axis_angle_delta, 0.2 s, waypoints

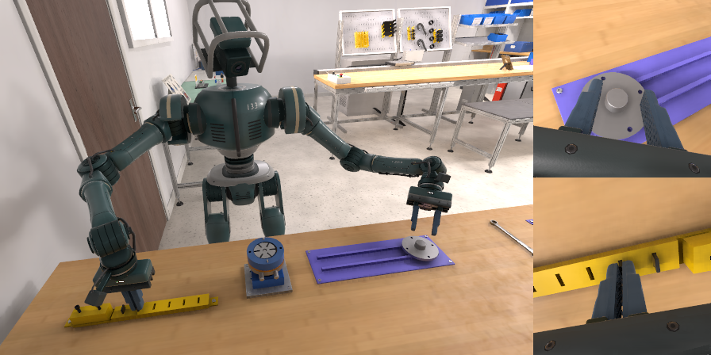R 576 -282 35, 0 -1 -100, 0 -100 1, 4. L 489 512 77, 68 -47 -56, -58 -82 -1, 42. Base. Camera 1036 -2 604, -87 10 -48, 13 99 -4

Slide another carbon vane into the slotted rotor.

right position: 0.0 0.0 0.0; gripper: 0.0
left rotation: 0.01 0.61 -0.79 0.1
